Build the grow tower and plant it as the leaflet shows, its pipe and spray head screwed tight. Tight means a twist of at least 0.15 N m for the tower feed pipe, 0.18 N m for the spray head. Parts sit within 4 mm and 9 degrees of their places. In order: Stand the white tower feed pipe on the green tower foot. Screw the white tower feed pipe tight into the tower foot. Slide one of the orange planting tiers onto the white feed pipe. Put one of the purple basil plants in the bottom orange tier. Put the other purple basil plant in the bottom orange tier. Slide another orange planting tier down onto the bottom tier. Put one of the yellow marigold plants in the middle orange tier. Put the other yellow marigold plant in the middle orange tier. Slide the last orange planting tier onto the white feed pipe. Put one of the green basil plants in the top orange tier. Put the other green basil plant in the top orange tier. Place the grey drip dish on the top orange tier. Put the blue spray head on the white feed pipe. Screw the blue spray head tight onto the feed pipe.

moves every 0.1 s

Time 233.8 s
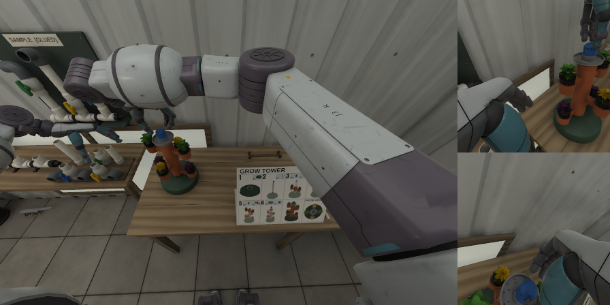C549 R430600370500600500577500563052t520521653i531594654m506594655e522542338 L361629363537591480452500412119t522514652i530370654m506370654e337580242

R521469491500500500500t502497500m500504500e522467504
R535478485e535471506
R547486481e545473507
R553490478t500501500e549463503
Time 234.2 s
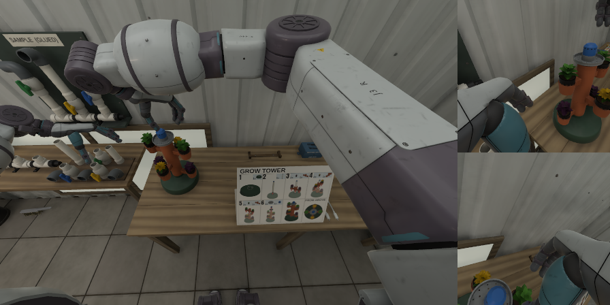C549 R445592364500600501577500563056t521519653i530596654m506596655e534529340 L361628363537591480453500412119t522514652i530370654m506370654e337580242

R555493476e548451497
R554492476e545439490
R553494476e540437485
R550497478e534441482
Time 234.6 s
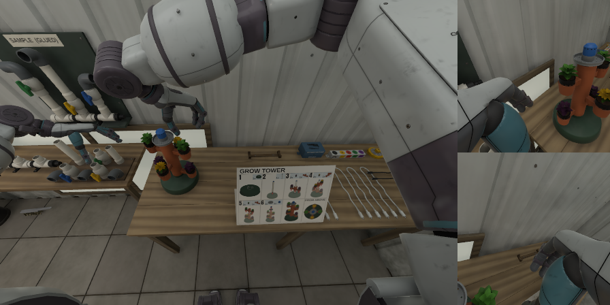C549 R466590354499600501577500563055t521520653i530596654m506596655e552508337 L361629363537590480452500412119t522514652i530370654m506370654e337580242

R539498483e527460485
R526499489e519481492
R512500495
hold
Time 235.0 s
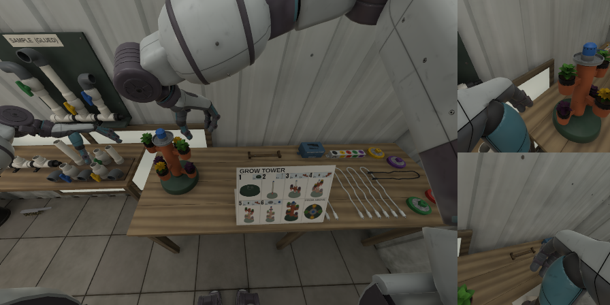C549 R475590350500600500577500563055t521520653i530596654m506596655e561497333 L361629363537591480452500412119t522514652i530370654m506370654e336580242

hold
R499499500
hold
hold
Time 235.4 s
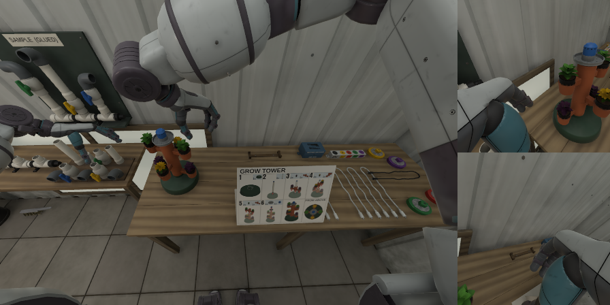C549 R475589350500600500577500563055t521520653i530596654m506596655e561497333 L361628363537591480452500412119t522514652i530370654m506370654e337580242

hold
hold
hold
hold
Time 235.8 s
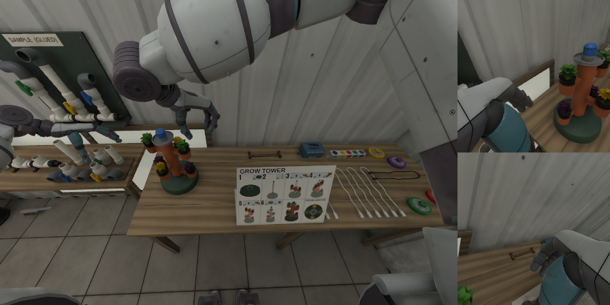C549 R475589350500600500577500563055t521520653i530596654m506596655e561497332 L361628363537591480452500412119t522514652i530370654m506370654e337580242

hold
hold
hold
hold
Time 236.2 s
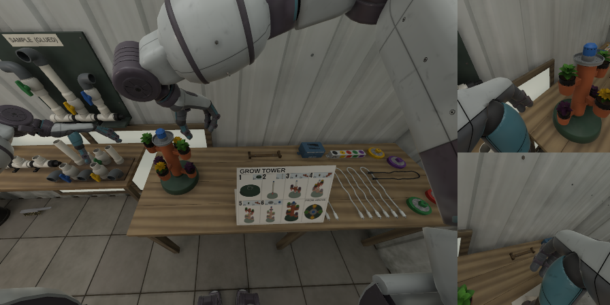C549 R475589350500600500577500563055t521520653i530596654m506596655e561497333 L361628363537591480452500412119t522514652i530370654m506370654e336580242

hold
hold
hold
hold
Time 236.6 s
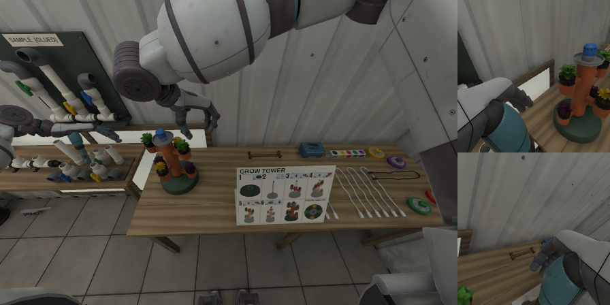C549 R475589350500600500577500563055t521520653i530596654m506596655e561497333 L361628363537591480452500412119t522514652i530370654m506370654e337580242

done
